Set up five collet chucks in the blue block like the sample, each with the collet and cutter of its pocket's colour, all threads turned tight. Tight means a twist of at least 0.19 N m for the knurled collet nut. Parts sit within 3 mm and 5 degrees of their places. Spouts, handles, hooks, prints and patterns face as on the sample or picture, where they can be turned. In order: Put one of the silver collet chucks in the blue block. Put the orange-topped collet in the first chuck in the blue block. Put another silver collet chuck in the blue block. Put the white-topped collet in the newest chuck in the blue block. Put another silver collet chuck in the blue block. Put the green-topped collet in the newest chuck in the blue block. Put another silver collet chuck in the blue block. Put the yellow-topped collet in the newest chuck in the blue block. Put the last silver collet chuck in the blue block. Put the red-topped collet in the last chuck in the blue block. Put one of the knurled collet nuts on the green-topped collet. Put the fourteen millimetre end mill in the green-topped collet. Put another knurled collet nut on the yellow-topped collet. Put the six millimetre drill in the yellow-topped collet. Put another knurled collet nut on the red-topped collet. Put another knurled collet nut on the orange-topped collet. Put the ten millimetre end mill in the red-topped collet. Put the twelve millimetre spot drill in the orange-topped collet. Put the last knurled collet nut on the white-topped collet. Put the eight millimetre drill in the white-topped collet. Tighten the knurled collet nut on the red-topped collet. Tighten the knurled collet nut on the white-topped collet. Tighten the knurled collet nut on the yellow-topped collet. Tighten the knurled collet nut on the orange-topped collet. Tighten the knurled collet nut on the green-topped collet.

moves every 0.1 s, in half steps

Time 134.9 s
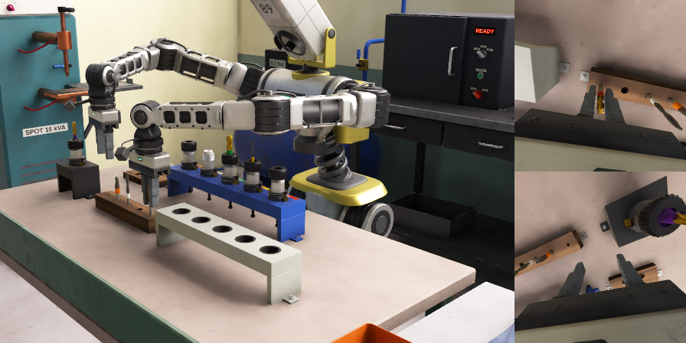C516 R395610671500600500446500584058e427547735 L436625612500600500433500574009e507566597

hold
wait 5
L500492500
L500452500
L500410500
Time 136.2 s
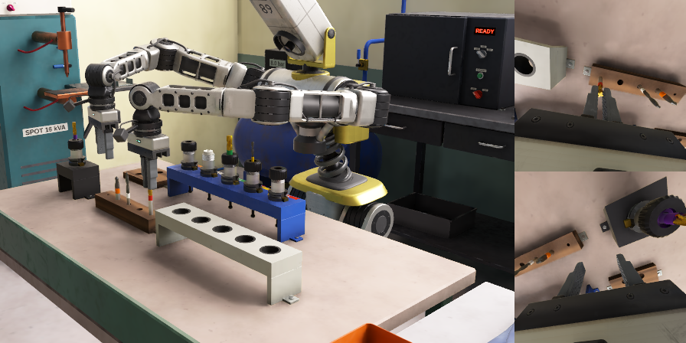C516 R395610671500600500446500584058e427547735 L436614612500600500433500574010e507561598

hold
hold
L502494501500500500510
L502498501500500500506
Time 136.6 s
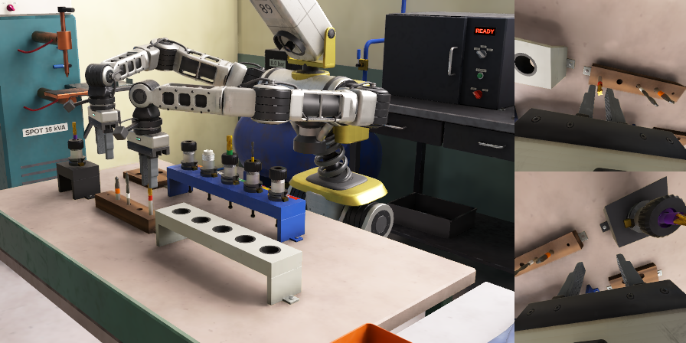C516 R395610671500600500446500584058e427547735 L436612612499600500433500574016e507560598

L502506500
L500516498
L500522500
L500528502
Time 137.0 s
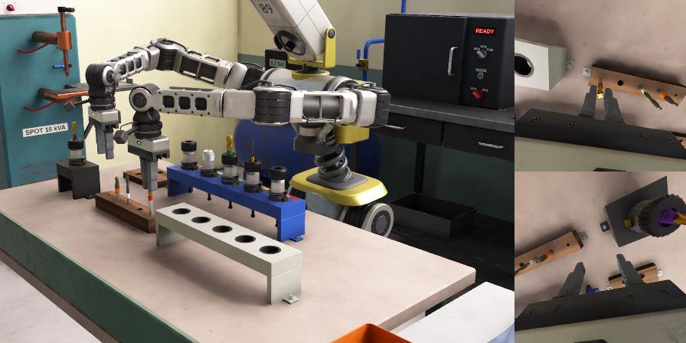C516 R395610671500600500446500584058e427547735 L436615612500600500433500574015e507561598

L500530500
L502528500
L502516500
L500506500
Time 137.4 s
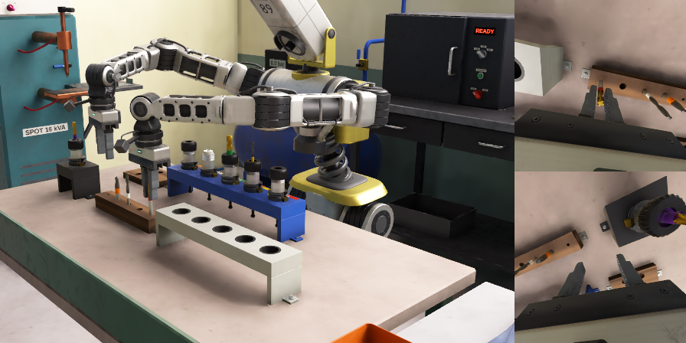C516 R395610671500600500446500584058e427547735 L436620612500600500433500574015e507564597

hold
L500502500500500500485
L500500500
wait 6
L501498498
